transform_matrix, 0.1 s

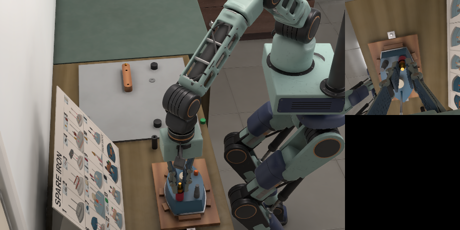R 387 464 898, 0 0 -100, 98 20 0, 15. Base. Camera 420 1418 1988, -1 -75 -66, -100 1 1
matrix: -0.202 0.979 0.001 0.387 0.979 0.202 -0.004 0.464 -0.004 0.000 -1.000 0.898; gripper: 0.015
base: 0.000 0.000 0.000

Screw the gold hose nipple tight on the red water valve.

matrix: 0.063 0.998 -0.001 0.387 0.998 -0.063 -0.004 0.464 -0.004 0.000 -1.000 0.898; gripper: 0.008
